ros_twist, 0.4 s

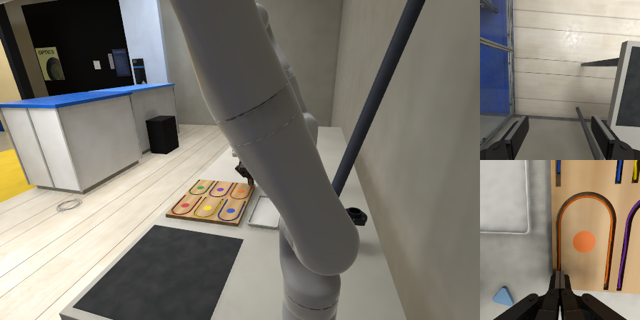R 276 -301 45, -9 -1 -100, 99 -5 -9, 0. L 446 606 228, 0 0 -100, 0 -100 0, 85. Camera 97 656 524, 21 -91 -36, -98 -21 -4

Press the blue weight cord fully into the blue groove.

right_twist: {linear: {x: 0.083, y: 0.137, z: 0.027}, angular: {x: 0.04, y: 0.32, z: 0.00}}
right_gripper: {position: 0.000}
left_twist: {linear: {x: 0.000, y: 0.000, z: 0.000}, angular: {x: 0.00, y: 0.00, z: 0.00}}
left_gripper: {position: 0.085}
